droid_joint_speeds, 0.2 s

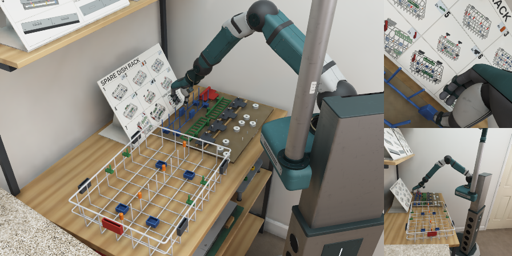R joints -35 52 91 0 -12, 586 381 99, 9 -9 -99, 71 70 0, 22, tips 15 28 124, 24 65 126, 6 65 125. Torso joints 751. Base. Camera -834 620 998, 80 -16 -58, -20 -98 0

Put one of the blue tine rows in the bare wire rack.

[0.02, 0.25, -0.12, -0.12, -0.02, 0.77, 0.000, 0.000, 0.000, 0.000, 0.000, 0.000, 0.000, 0.000, 0.000, 0.000, 0.000, 0.000, 0.00]
